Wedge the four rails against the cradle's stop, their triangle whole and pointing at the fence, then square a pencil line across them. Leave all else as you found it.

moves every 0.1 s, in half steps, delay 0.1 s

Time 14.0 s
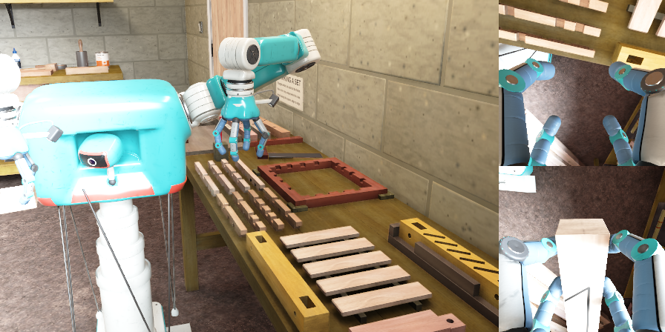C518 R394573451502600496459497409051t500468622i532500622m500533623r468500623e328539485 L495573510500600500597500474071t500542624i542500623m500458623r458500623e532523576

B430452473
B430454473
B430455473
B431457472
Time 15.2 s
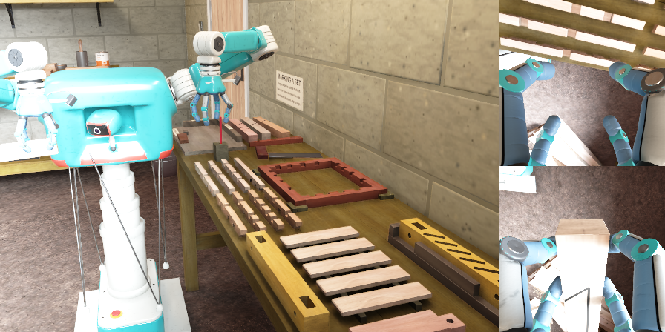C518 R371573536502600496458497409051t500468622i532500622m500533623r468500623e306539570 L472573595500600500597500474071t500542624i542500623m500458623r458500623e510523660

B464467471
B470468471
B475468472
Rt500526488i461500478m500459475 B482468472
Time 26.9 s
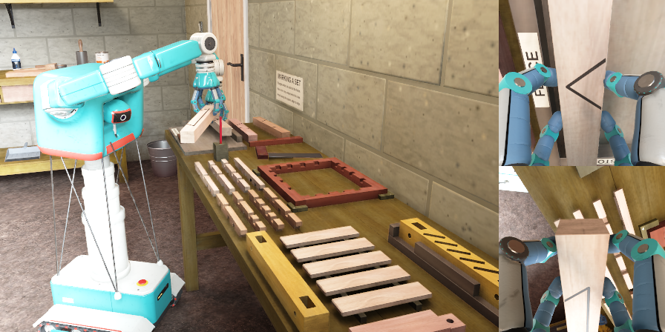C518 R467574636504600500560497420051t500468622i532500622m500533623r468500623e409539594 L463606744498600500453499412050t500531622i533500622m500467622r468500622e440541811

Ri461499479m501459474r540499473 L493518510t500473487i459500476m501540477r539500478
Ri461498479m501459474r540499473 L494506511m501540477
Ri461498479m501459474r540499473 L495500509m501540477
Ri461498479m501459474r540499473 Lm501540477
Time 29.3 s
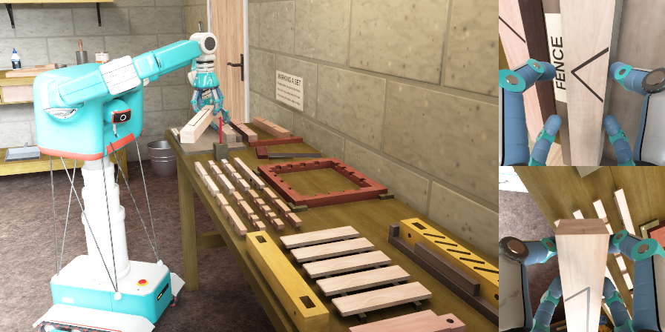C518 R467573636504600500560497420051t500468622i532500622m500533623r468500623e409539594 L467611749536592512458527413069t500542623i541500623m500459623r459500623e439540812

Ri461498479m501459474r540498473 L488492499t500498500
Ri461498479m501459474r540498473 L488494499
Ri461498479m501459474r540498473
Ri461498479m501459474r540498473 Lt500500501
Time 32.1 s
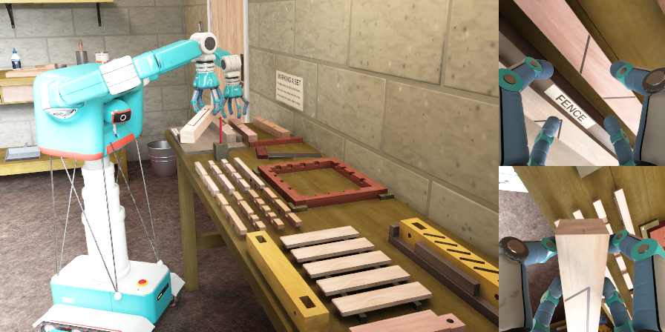C518 R467573636504600499560497420051t500468622i532500622m500533623r468500623e408539594 L483603753505600503592494539074t500544623i544500623m500456623r457500623e439538811

Ri461498479m501459474r540498473 L516498506498436505500
Ri461498479m501459474r540498473 L511498504497448503500
Ri461498479m501459474r540498473 L508498503498462501500
Ri461498479m501459474r540498473 L503498503498476501500
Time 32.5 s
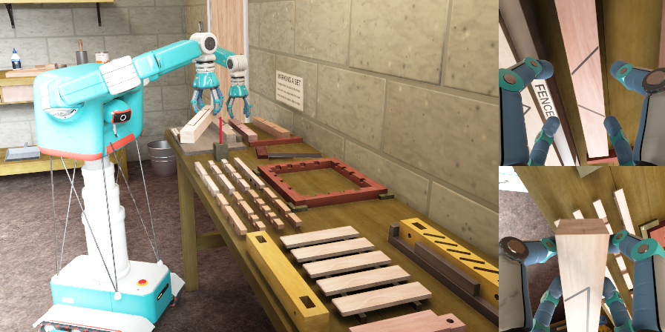C518 R467574636504600500560497420051t500468622i532500622m500533623r468500623e408539594 L488603754500600501556499583074t500544623i544500623m500456623r457500623e440539809

Ri461498479m501459474r540498473 L501496502
Ri461498479m501459474r540498473 L499496503500498500500
Ri461498479m501459473r540498472 L498496501
Ri461498479m501459473r540498472
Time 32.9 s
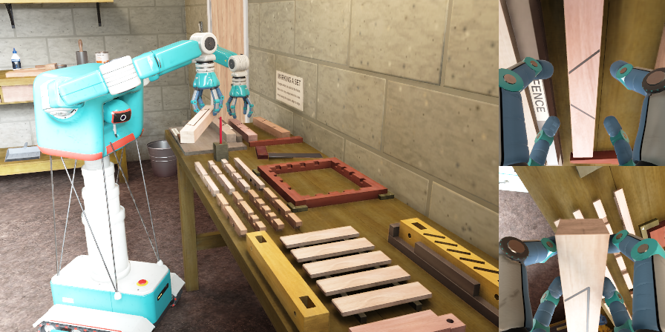C518 R467574636504600499560497420051t500468622i532500622m500533623r468500623e408539594 L489603755500600500547500588074t500544623i544500623m500456623r457500623e441539809

Ri461498479m501459474r540498473 L498498501500500500500
Ri461498479m501459474r540498473 L498506501
Ri461498479m501459474r540498473 L500516500
Ri461498479m501459474r540498473 L499530498
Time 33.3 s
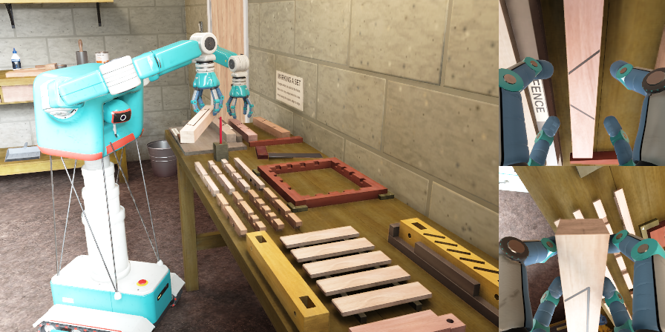C518 R467573636504600500560497420051t500468622i532500622m500533623r468500622e408539594 L489604755500600500547500588074t500544623i544500623m500456623r457500623e441539809

Ri461498479m501459474r540498473 L499540498
Ri461498479m501459473r540498472 L498542501
Ri461498479m501459473r540498472 L499538503e506510495
Ri461498479m501459473r540498472 L498530501
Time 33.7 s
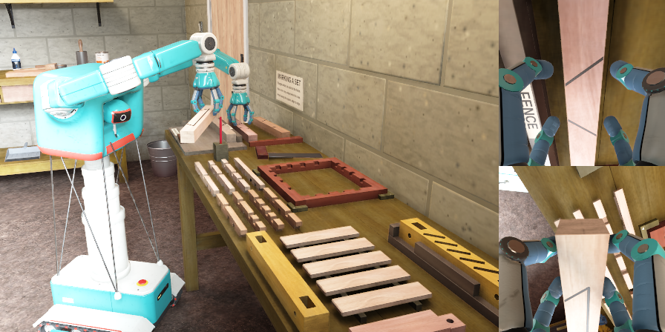C518 R467574636504600500560497420051t500468622i532500622m500533623r468500622e408539594 L489612755500600501547500588074t500544623i544500623m500456623r457500623e442543808

Ri461498479m501459474r540498473 L498518501
Ri461498479m501459474r540498473 L498508501
Ri461498479m501459474r540498473
Ri461498479m501459473r540498472
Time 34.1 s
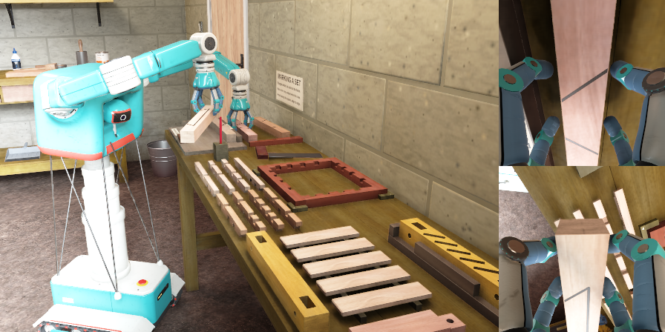C518 R467574636504600499560497420051t500468622i532500622m500533623r468500622e408539594 L489617755500600500547500588074t500544623i544500623m500456623r457500623e443544808

Ri461498479m501459473r540498472
Ri461498479m501459473r540498472 Lt500496500i496500500m500504500r504500500
Ri461498479m501459473r540498472 Lt500488500i488500500m500512500r512500500
Ri461498479m501459473r540498472 Lt500488500i488500500m500512500r512500500
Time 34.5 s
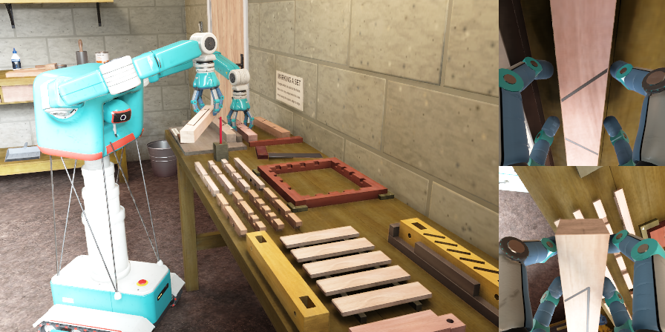C518 R467574636504600499560497420051t500468622i532500622m500533622r468500622e408539594 L489617755500600500547500588072t500543623i543500623m500457623r457500623e443544808

Ri461498479m501459473r540498472 Lt500488500i488500500m500512500r512500500
Ri461498480m501459474r540498473 Lt500495498i492500498m500508498r508500498
Ri461498480m501459474r540498473 Lt500482493i475500490m500525490r525500490
Ri461498479m501459473r540498472 L498498501t500471485i461500478m500540478r539500478
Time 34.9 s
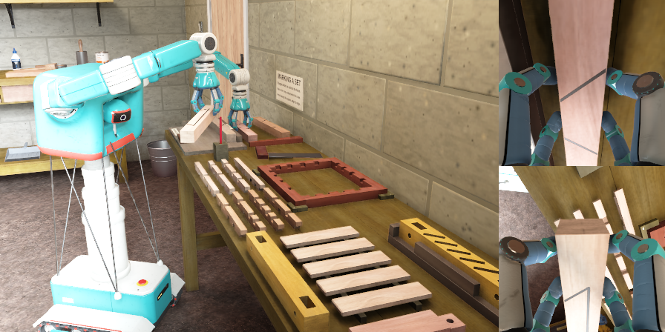C518 R467574636504600500560497420051t500468622i532500622m500533623r468500622e408539594 L489617755500600500547500588055t500534624i534500623m500466624r466500624e443544808

Ri461498479m501459473r540498472 Lt500469484i459500475m500541475r541500475
Ri461498479m501459473r540498472 L497494499t500471485i460500477
Ri461498479m501459473r540498472 L497482499m500540477r540500477
Ri461498479m501459473r540498472 L497466499
Ri461498479m501459473r540498472 L497448499500504500500
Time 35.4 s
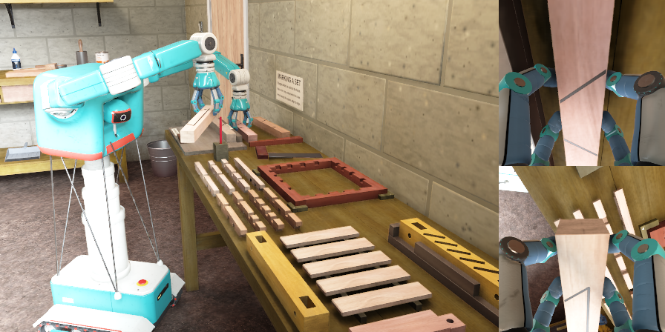C518 R467574636504600499560497420051t500468622i532500622m500533622r468500622e408539594 L489617755500600501547500588051t500532622i533500622m500467622r468500622e443543808

Ri461497479m501459473r540498472 L492434497500510500500
Ri461497479m501459473r540498472 L488424492500518500500
Ri461497479m501459473r540498472 L482420490500528500500
Ri461497479m501459473r540498472 L475412485500544500500
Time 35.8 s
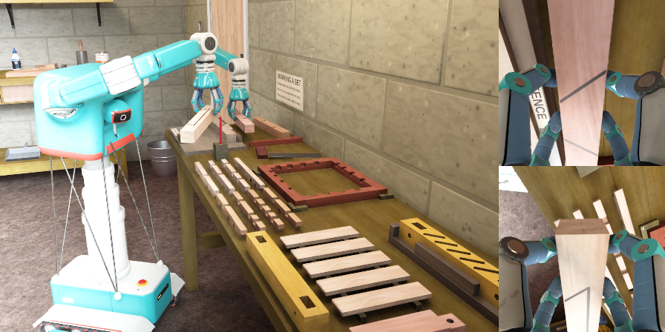C518 R467574636504600499560497420051t500468622i532500622m500533622r468500622e408539594 L488606754500600501552500586051t500532622i533500622m500467622r468500622e441539808

Ri461497479m501459473r540498472 L471408480500560500500
Ri461497479m501459473r540498472 L468430479500572500500
Ri461497479m501459473r540498472 L469462481500578500500
Ri461497479m501459473r540498472 L469484481498582501500e497494499
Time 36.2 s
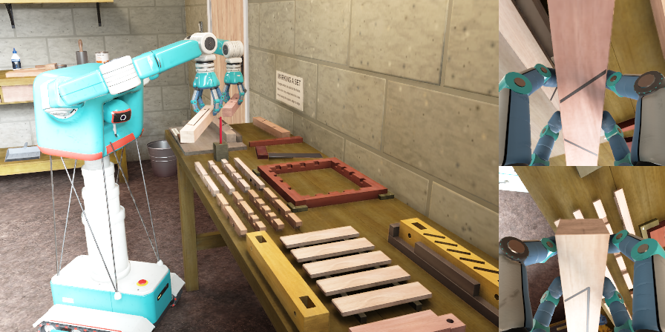C518 R467573636504600500560497420051t500468622i532500622m500533622r468500622e408539594 L483587750500600501584500555051t500532622i533500622m500467622r468500622e439533808

Ri461497479m501459473r540498472 L471494480498584501500
Ri461497479m501459473r540498472 L471496480500582500500
Ri461497479m501459473r540498472 L472496482500582500500
Ri461497479m501459473r540498472 L472496482500582500500
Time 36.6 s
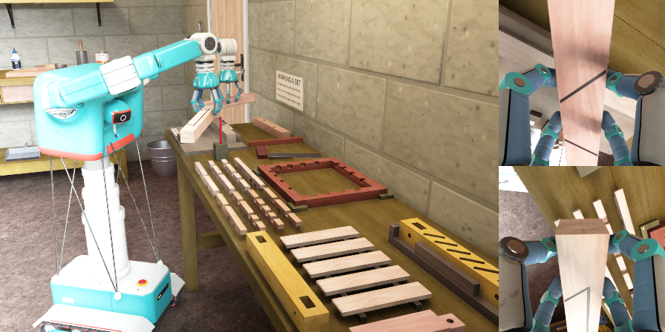C518 R467574636504600499560497420051t500468622i532500622m500533622r468500622e408539594 L477586746500600501600500503051t500532622i533500622m500467622r468500622e439533808

Ri461497479m501459473r540498472 L470496483500582500500
Ri461497479m501459473r540498472 L469494481498582501500e503500497
Ri461497479m501459473r540498472 L471494480498582501500e503500497
Ri461497479m501459473r540498472 L471496480500582500500e506502493
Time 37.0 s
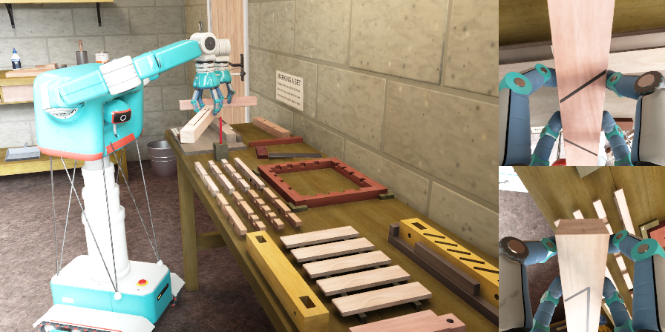C518 R467573636504600500560497420051t500468622i532500622m500533622r468500622e408539594 L471586742500600501583501444051t500532622i533500622m500467622r468500622e440534807

Ri461497479m501459473r540498472 L472498482500582500500e506504493
Ri461497479m501459473r540498472 L472496482500584500500
Ri461497479m501459473r540498472 L470500483500582500500
Ri461497479m501459473r540498472 L468516479500580500500
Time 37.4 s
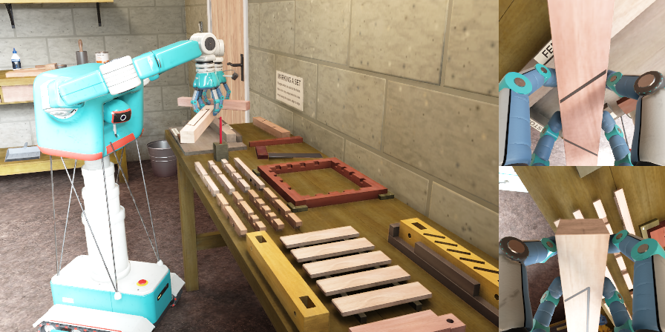C518 R467574636504600499560497420051t500468622i532500622m500533622r468500622e408539594 L465586737500600501527501404051t500532622i533500622m500467622r468500622e441535806

Ri461497479m501459473r540498472 L468534478500576500500
Ri461497479m501459473r540498472 L471548480500566500500
Ri461497479m501459473r540498472 L474552486501552502500
Ri461497479m501459473r540498472 L480540490501534502500
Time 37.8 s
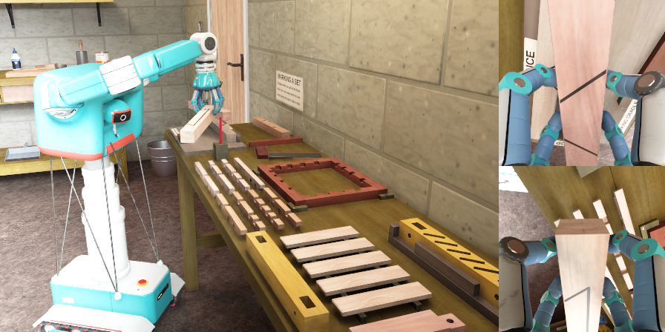C518 R467574636504600500560497420051t500468622i532500622m500533622r468500622e408539594 L459594733500600501471500404051t500532622i533500622m500467622r468500622e444540804

Ri461497479m501459473r540498472 L488526492500520500500e506508493
Ri461497479m501459473r540498472 L491512495500510500500
Ri461497479m501459473r540498472
Ri461497479m501459473r540498472
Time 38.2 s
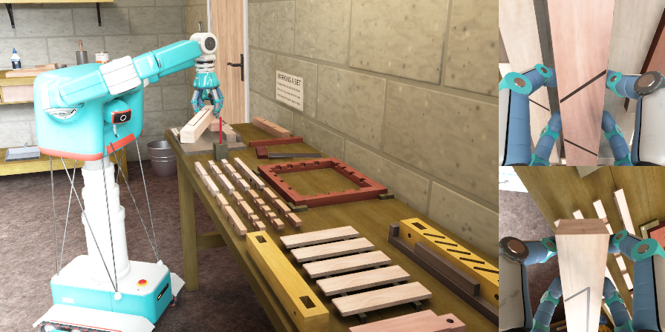C518 R467574636504600499560497420051t500468622i532500622m500533622r468500622e408539594 L456601731499600501453500412051t500532622i533500622m500467622r468500622e446542802

Ri461497479m501459473r540498472
Ri461497479m501459473r540498472 L498496501
Ri461497479m501459473r540497472 L498506501
Ri461497479m501459473r540497472 L497518503
Ri461497479m501459473r540497472 L497534503501502497500
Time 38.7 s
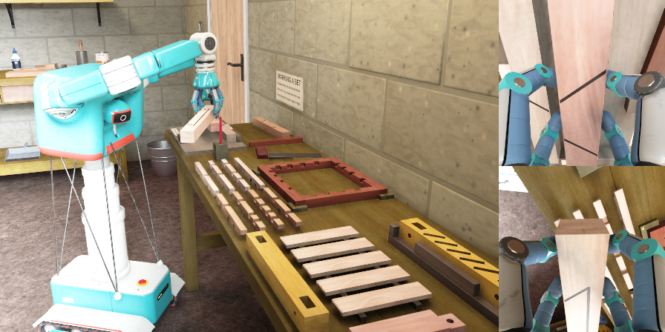C518 R467573636504600500560497420051t500468622i532500622m500533622r468500622e408539594 L456602731499600501454500411051t500532622i533500622m500467622r468500622e446543802

Ri461497479m501459473r540497472 L495544504
Ri461497479m501459473r540497472 L494542505
Ri461497479m501459473r540497472 L494532507
Ri461497479m501459473r540497472 L496518511
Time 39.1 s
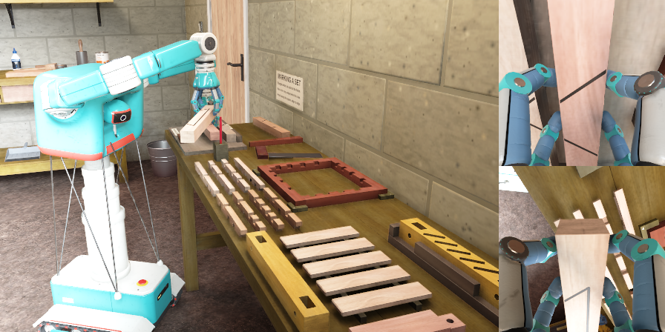C518 R467574636504600500560497420051t500468622i532500622m500533622r468500622e409539594 L455610731500600501453501412051t500532622i533500622m500467622r468500622e447547803

Ri461497479m501459473r540497472 L494506511
Ri461497479m501459473r540497472 L495498509t500472486i460500476m501540476
Ri461497479m501459473r540497472
Ri461497479m501459473r540497472
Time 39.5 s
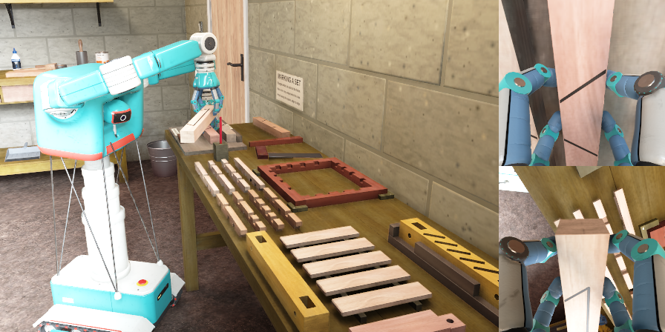C518 R467574636504600500560497420051t500468622i532500622m500533622r468500622e409539594 L455614733501600501453501412051t500532622i533500622m500467622r468500622e446549804

Ri461497479m501459473r540497472
Ri461497479m501459473r540497472 L496500506t500478491i468500485m501532485r532500485
Ri461497479m501459473r540497472 Lt500492498i488500497m500512497r512500497
Ri461497479m501459473r540497472 L494500507t500501500i501500500m500499500r499500500
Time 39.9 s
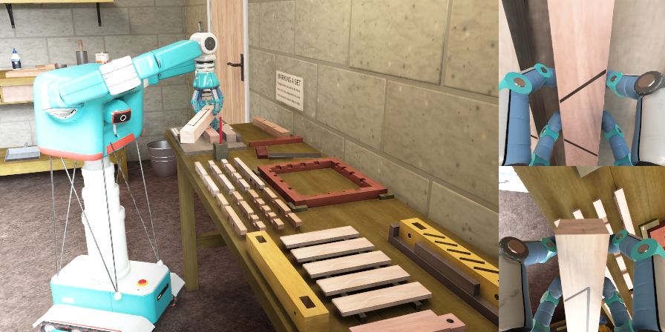C518 R467574636504600500560497420051t500468622i532500622m500533622r468500622e409539594 L455614733500600501453501412051t500532622i533500622m500467622r468500622e446549804

Ri461497479m501459473r540497472 L495500509t500502500i502500500m500498500r498500500
Ri461497479m501459473r540497472 L495500509502500499500t500502500i502500500m500497500r497500500
Ri461497479m501459473r540497472 L493498508505498491500t500503500i503500500m500496500r496500500
Ri461497479m501459473r540497472 L492494506507498481500t500505500i505500500m500494500r493500500
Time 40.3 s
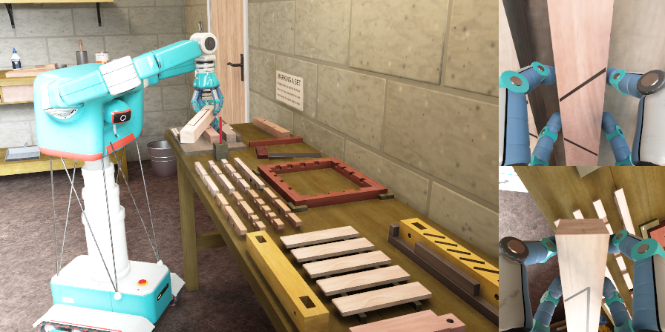C518 R467574636504600500560497420051t500468622i532500622m500533622r468500622e409539594 L455614733502600501453502412057t500536623i537500623m500465623r465500622e446549805

Ri461497479m501459473r540497472 L489490501510500469500t500505500i505500500m500494500r493500500
Ri461497479m501459473r540497472 L489486496514500458500i503500501r496500501
Ri461497479m501459473r540497472 L497486499512500459500m500498501
Ri461497479m501459473r540497472 L506488504509500467500
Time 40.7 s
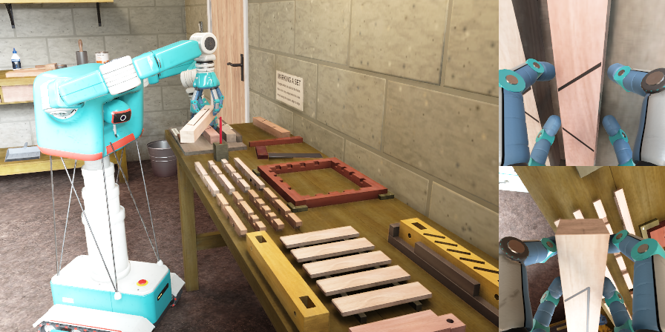C518 R467573636504600499560497420051t500468622i532500622m500533622r468500622e408539594 L454613734522597508455518412068t500540623i541500623m500459623r459500623e447546801

Ri461497479m501459473r540497472 L516494510507500481500t500500501i499500500m500501500e502488495
Ri461497479m501459473r540497472 L524496513m500501500r501500500
Ri461497479m501459473r540497472 L527496516
Ri461497479m501459473r540497472 L522498514
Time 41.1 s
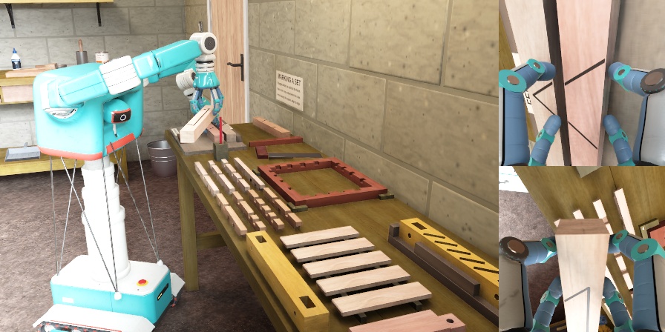C518 R467573636504600500560497420051t500468622i532500622m500533622r468500622e408539594 L457611735537592513459529414069t500541623i541500623m500459623r459500623e448544799

Ri461497479m501459473r540497472 L512498508
Ri461497479m501459473r540497472 L502496504
Ri461497479m501459473r540497472 L494494501
Ri461497479m501459473r540497472 L488492497t500499499
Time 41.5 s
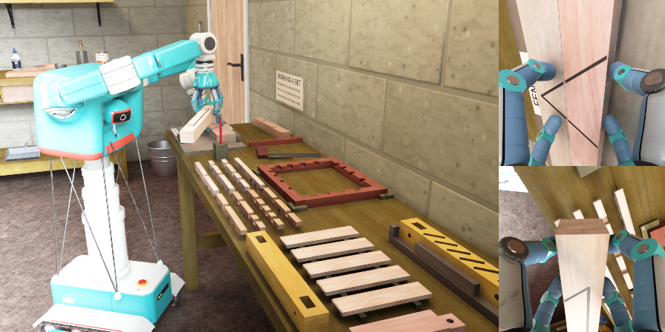C518 R467574636504600500560497420051t500468622i532500622m500533622r468500622e408539594 L460611737537592513459528413069t500542624i541500623m500459623r459500623e447544801

Ri461497479m501459473r540497472
Ri461497479m501459473r540497472 L493494499
Ri461497479m501459473r540497472
Ri461497479m501459473r540497472
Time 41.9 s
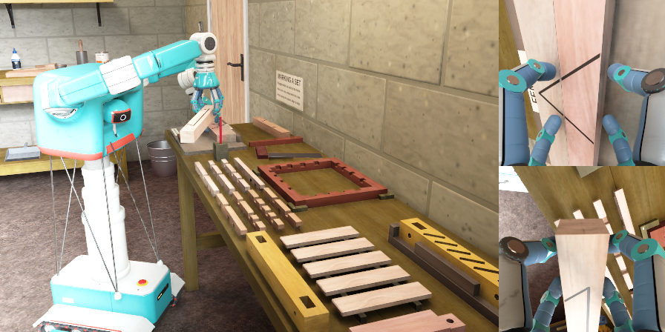C518 R467574636504600500560497420051t500468622i532500622m500533622r468500622e408539594 L459611737537592513459529414068t500541623i541500623m500459623r459500623e447544800

Ri461497479m501459473r540497472 L497496499t500503501i503500500m500497500r497500500
Ri461497479m501459473r540497472 L497484499498500505500
Ri461497479m501459473r540497472 L498470501494498511500t500503500
Ri461497479m501459473r540497472 L506460504490486516500
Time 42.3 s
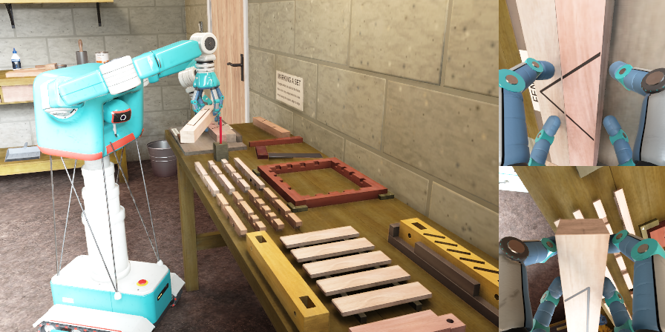C518 R467574636504600500560497420051t500468622i532500622m500533622r468500622e408539594 L459609736534593512458526413072t500543623i543500623m500457623r457500623e447543801

Ri461497479m501459473r540497472 L518456510484470518500
Ri461497479m501459473r540497472 L532470516482450513500
Ri461497479m501459473r540497472 L545488521480432505500
Ri461497479m501459473r540497472 L551498525480422500500
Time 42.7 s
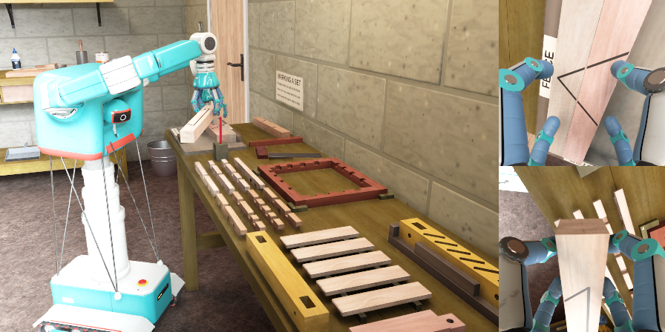C518 R467573636504600500560497420051t500468622i532500622m500533622r468500622e408539594 L464602739522597508483512402074t500544623i543500623m500456623r457500623e443541806

Ri461497479m501459473r540497472 L554500526480420500500e492502512
Ri461497479m501459473r540497472 L554498526482418499500
Ri461497479m501459473r540497472 L554496526484418499500
Ri461497479m501459473r540497472 L554498526485418500500
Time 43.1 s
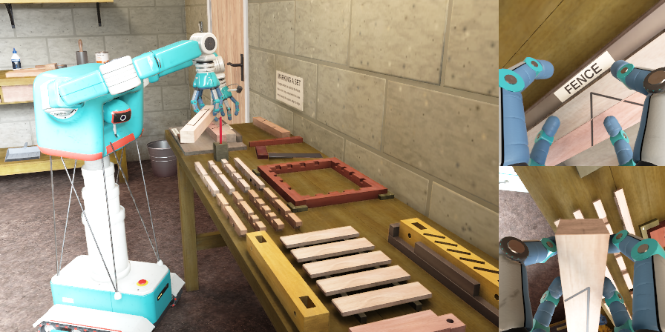C518 R467574636504600500560497420051t500468622i532500622m500533622r468500622e409539594 L476602744517598507543499410074t500544623i543500623m500456623r457500623e442542809

Ri461497479m501459473r540497472 L553498524485418500500
Ri461497479m501459473r540497472 L553498524486418502500
Ri461497479m501459473r540497472 L553498524487418501500
Ri461497479m501459473r540497472 L554498526487418501500
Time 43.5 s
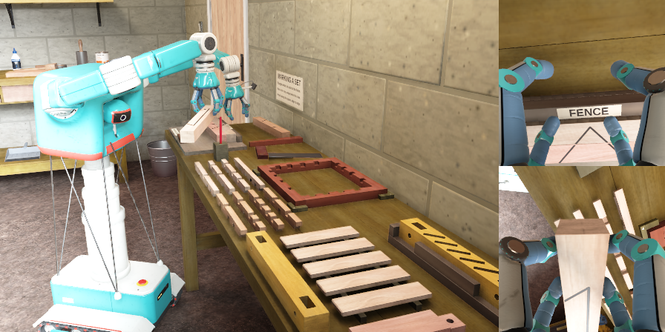C518 R467573636504600500560497420051t500468622i532500622m500533622r468500622e408539594 L488603749512599505588492452074t500544623i543500623m500456623r457500623e442544809

Ri461497479m501459473r540497472 L554498526488418503500
Ri461497479m501459473r540497472 L553496524490418502500e511502482
Ri461497479m501459473r540497472 L553496524493418503500e513502476
Ri461497479m501459473r540497472 L553498524493418503500e514504474
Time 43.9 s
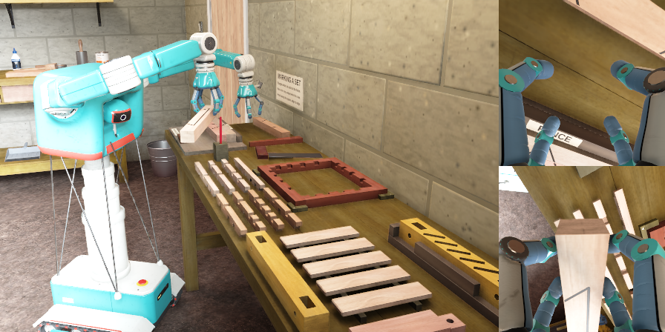C518 R467573636504600500560497420051t500468622i532500622m500533622r468500622e408539594 L500603755507600503599492514074t500544623i543500623m500456623r457500623e445546806

Ri461497479m501459473r540497472 L554500526493416503500
Ri461497479m501459473r540497472 L551496525495418503500
Ri461497479m501459473r540497472 L548498524495424504500
Ri461497479m501459473r540497472 L542498520497434503500
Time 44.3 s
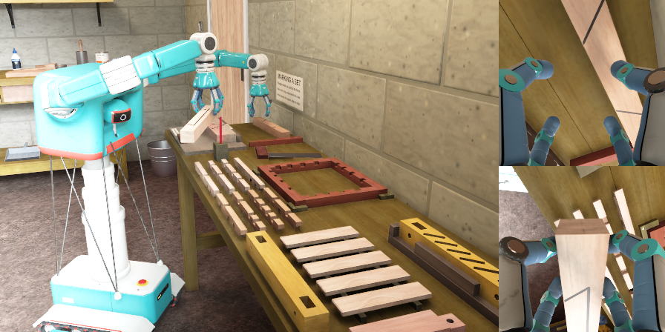C518 R467573636504600499560497420051t500468622i532500622m500533622r468500622e408539594 L512603760503600502572497569074t500544623i543500623m500456623r457500623e448547799

Ri461497479m501459474r540497473 L534498515499446503500
Ri461497479m501459474r540497473 L523496511499462503500
Ri461497479m501459473r540497472 L512496508498476501500
Ri461497479m501459473r540497472 L504498505500488500500
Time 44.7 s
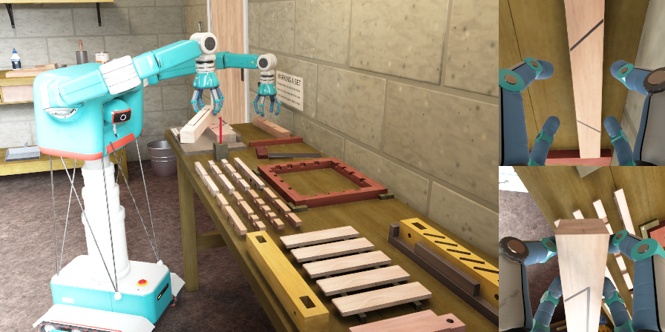C518 R467574636504600500560497420051t500468622i532500622m500533622r468500622e408539594 L519603763500600501543499590074t500544623i543500623m500456623r457500623e452549791

Ri461497479m501459473r540497472 L501498502
Ri461497479m501459474r540497473
Ri461497479m501459474r540497473
Ri461497479m501459473r540497472 L498498501
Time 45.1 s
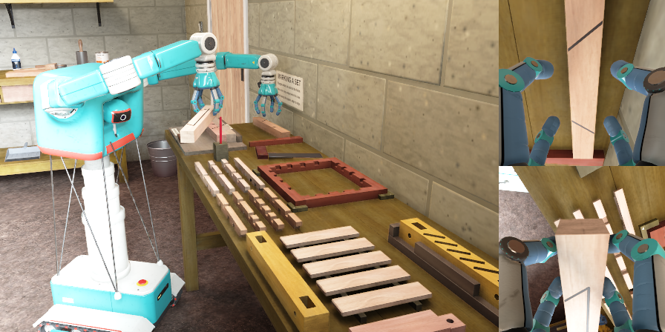C518 R467574636504600500560497420051t500468622i532500622m500533622r468500622e408539594 L520603763499600501540499592074t500544623i543500623m500456623r457500623e452550790

Ri461497479m501459473r540497472 L500510500
Ri461497479m501459473r540497472 L499526498
Ri461497479m501459474r540497473 L499544498
Ri461497479m501459474r540497473 L500552500
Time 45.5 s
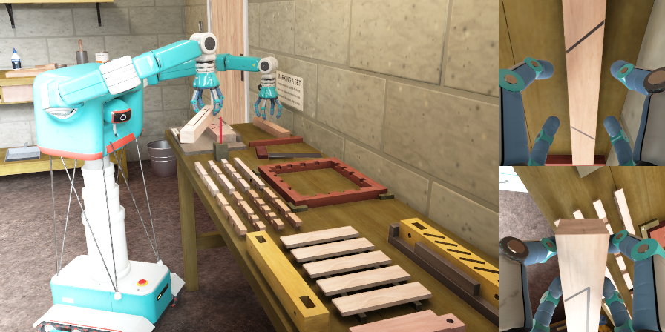C518 R467573636504600500560497420051t500468622i532500622m500533622r468500622e408539594 L520606763499600501540499591074t500544623i543500623m500456623r457500623e452551790

Ri461497479m501459473r540497472 L500546500
Ri461497479m501459473r540497472 L500532500
Ri461497479m501459474r540497473 L498516501
Ri461497479m501459474r540497473
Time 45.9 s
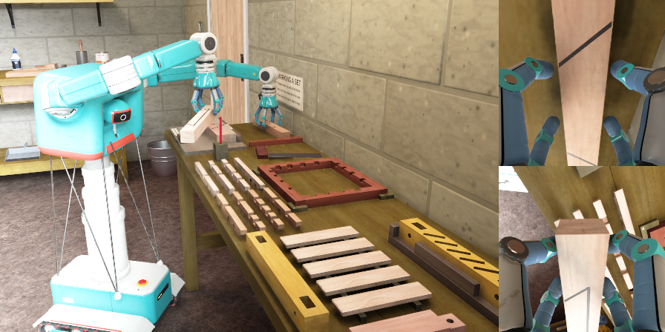C518 R467574636504600500560497420051t500468622i532500622m500533622r468500622e408539594 L520617763499600501540499591074t500544623i543500623m500456623r457500623e453556790

Ri461497479m501459474r540497473
Ri461497479m501459473r540497472
Ri461497479m501459473r540497472 Lt500496500i496500500m500504500r504500500
Ri461497479m501460474r540497473 Lt500488500i488500500m500512500r512500500
Ri461497479m501460474r540497473 Lt500488500i488500500m500512500r512500500
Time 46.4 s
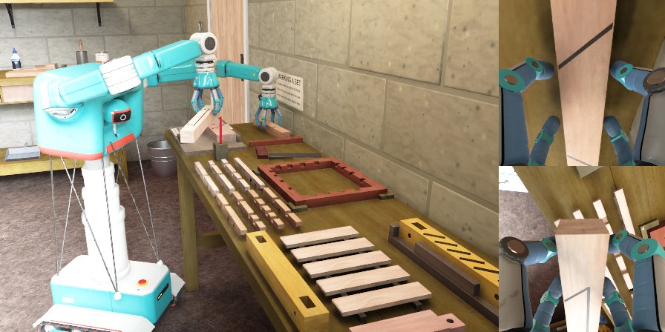C518 R467574636504600499560497420051t500468622i532500622m500533622r468500622e408539594 L520617763500600501540499591070t500542623i542500623m500458623r458500623e453557790

Ri461497479m501460474r540497473 Lt500488500i488500500m500512500r512500500
Ri461497479m501460474r540497473 Lt500496499i492500498m500508498r508500498
Ri461497479m501460474r540497473 Lt500484494i474500490m500525490r526500490
Ri461497479m501460474r540497473 Lt500472486i460500477m500539477r540500477
Ri461497479m501460474r540497473 Lt500470485i458500475m500541476r542500475
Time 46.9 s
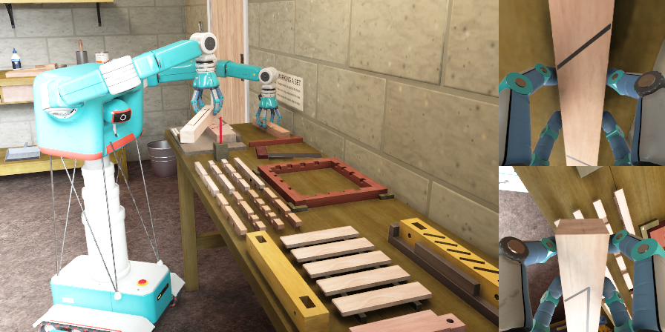C518 R467574636504600500560497420051t500468622i532500622m500533622r468500622e408539594 L520617763499600501540499591053t500534623i533500623m500467623r466500623e453557790

Ri461497479m501460474r540497473 L498492501i460500476
Ri461497479m501460474r540497473 L498482501t500472486r540500476
Ri461497479m501460474r540497473 L497468499
Ri461497479m501460474r540497473 L491450495500506500500
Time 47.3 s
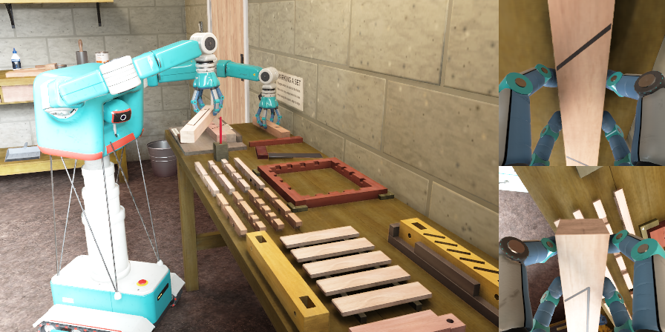C518 R467574636504600499560497420051t500468622i532500622m500533622r468500622e408539594 L520617763499600501540499591051t500532622i532500622m500468622r468500622e453556790

Ri461497479m501460474r540497473 L481438491500514500500
Ri461497479m501460474r540497473 L466436485499526498500
Ri461497479m501460474r540497473 L453438480499540498500
Ri461497479m501460474r540497473 L442446474500556500500
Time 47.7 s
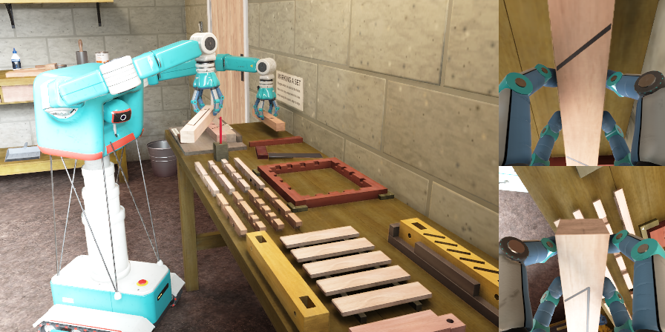C518 R467574636504600499560497420051t500468622i532500622m500533622r468500622e408539594 L516606761500600501550499587051t500532622i532500622m500468622r468500622e451550793

Ri461497479m501460474r540497473 L436456470498570501500
Ri461496479m501460474r540497473 L436472470498578501500
Ri461496479m501460474r540497473 L438484471500580500500
Ri461496479m501460474r540497473 L441492472501580502500
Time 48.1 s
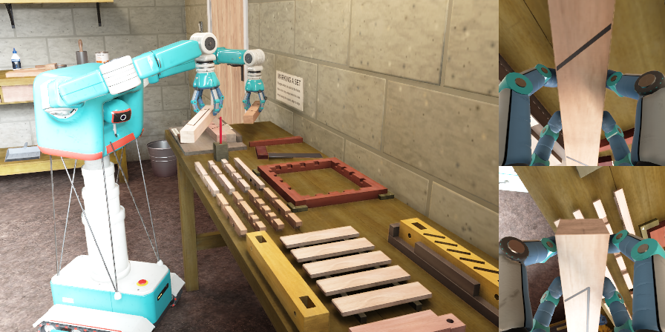C518 R467574636504600499560497420051t500468622i532500622m500533622r468500622e408539594 L503597755500600501586500552051t500532622i532500622m500468622r468500622e447545801

Ri461496479m501460474r540497473 L442494474501582502500
Ri461496479m501460474r540497473 L442496474498582501500e490492516
Ri461496479m501460474r540497473 L442496474498580501500
Ri461496479m501460474r540497473 L442494474500580500500
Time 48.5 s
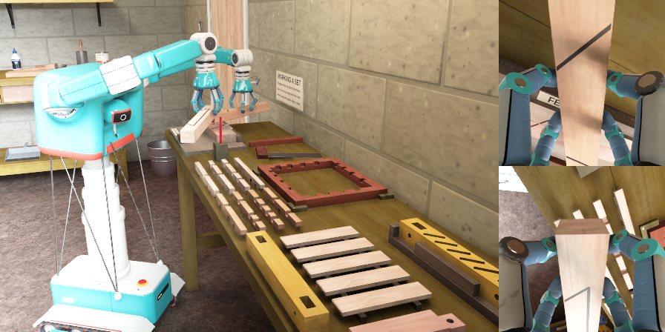C518 R467574636504600500560497420051t500468622i532500622m500533622r468500622e408539594 L492597750500600502600500500051t500532622i532500622m500468622r468500622e445544805

Ri461496479m501460474r540497473 L442496474500580500500
Ri461496479m501460474r540497473 L442496474501580502500
Ri461496479m501460474r540497473 L442496474501580502500
Ri461496479m501460474r540497473 L441496472498582501500
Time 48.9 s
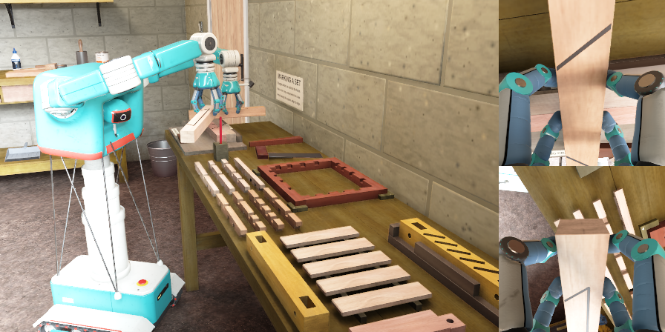C518 R467574636504600499560497420051t500468622i532500622m500533622r468500622e408539594 L479597743500600501577501437051t500532622i532500622m500468622r468500622e444544807

Ri461496479m501460474r540497473 L442496474498582501500
Ri461496479m501460474r540497473 L442496474501580502500e503496492
Ri461496479m501460474r540497473 L441496472501580502500
Ri461496479m501460474r540497473 L437500469501578502500
